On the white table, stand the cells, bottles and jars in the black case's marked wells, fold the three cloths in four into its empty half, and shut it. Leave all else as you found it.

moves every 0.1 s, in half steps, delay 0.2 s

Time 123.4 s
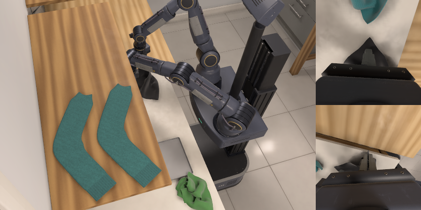C556 R483856569500600500578500563003e541745577 L471862534500600500479500598000e538786494

L506478500
L504488499
hold
hold
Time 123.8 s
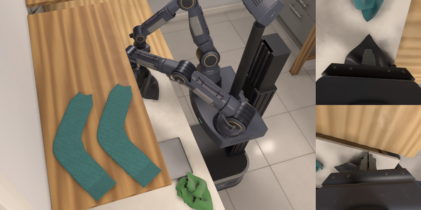C556 R483856569500600500578500563003e541745577 L473857534500600500479500598000e539783493

L501500496500496500510
L502500494500490500514
L504500493500482500500
L504502493500478500520
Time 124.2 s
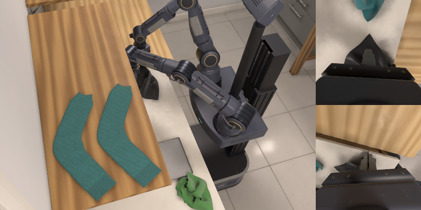C556 R483856569500600500578500563003e541745577 L472857534500600500476500597007e539784493

L503502491500472500500
L504504489500468500513
L506504489500466500500
L506504489500464500513
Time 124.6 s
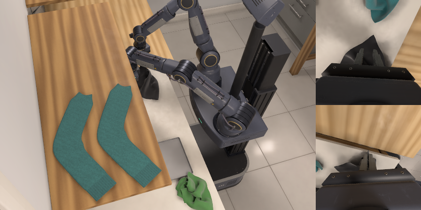C556 R483856569500600500578500563003e541745577 L473858532500600500457500590040e539782493

L506502489500464500500
L505502491500466500513
L506504489500466500500
L504504489500468500509
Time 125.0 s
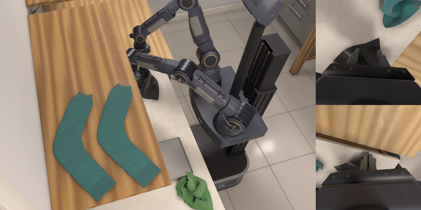C556 R483856569500600500578500563003e541745577 L474859530500600500434500575066e540781493

L503502491500470500500
L504502493500474500505
L504502493500480500500
L504500495500486500500
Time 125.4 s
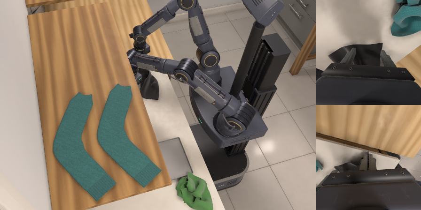C556 R483856569500600500578500563003e541745577 L474860528501600500419501559080e540780493

hold
hold
L503506499
L503514499
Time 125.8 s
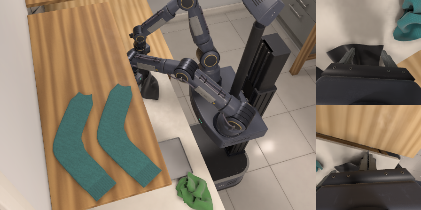C556 R483856569500600500578500563003e541745576 L474860528501600500416501554080e541779493

L503518497
L503516497
L503510499
hold
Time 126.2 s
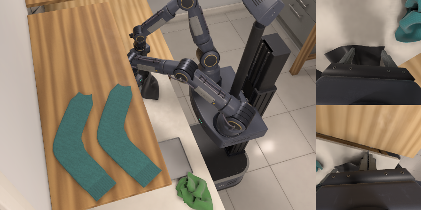C556 R483856569500600500578500563003e541745576 L474864527501600500416501554080e540781493

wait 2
L503500499
L503502499
L503506499
L503508499
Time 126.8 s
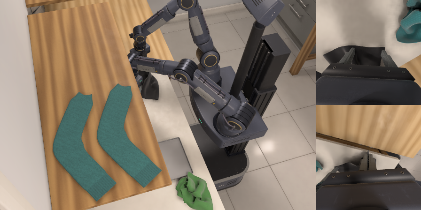C556 R483856569500600500578500563003e541745577 L474864528501600500416501554080e540781493

L503508499
L503506499
L503506499
L503506499
